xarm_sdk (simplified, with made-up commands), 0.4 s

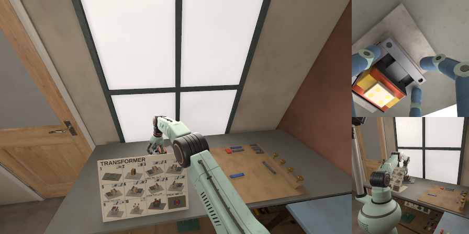R 632 271 85, -10 21 -97, 69 72 9, 69, tips 0 -54 147, 20 12 142, -36 33 147. Base. Camera 57 198 734, 84 -11 -53, -13 -99 0
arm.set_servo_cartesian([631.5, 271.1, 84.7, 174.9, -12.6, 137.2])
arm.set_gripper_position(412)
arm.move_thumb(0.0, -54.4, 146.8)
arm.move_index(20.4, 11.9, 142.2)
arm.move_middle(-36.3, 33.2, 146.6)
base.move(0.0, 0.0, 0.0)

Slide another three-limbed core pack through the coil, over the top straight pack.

arm.set_servo_cartesian([634.4, 262.3, 85.7, 175.0, -12.5, 137.2])
arm.set_gripper_position(322)
arm.move_thumb(0.0, -38.1, 145.6)
arm.move_index(20.3, 11.8, 142.2)
arm.move_middle(-21.8, 12.9, 142.5)
base.move(0.0, 0.1, 0.0)
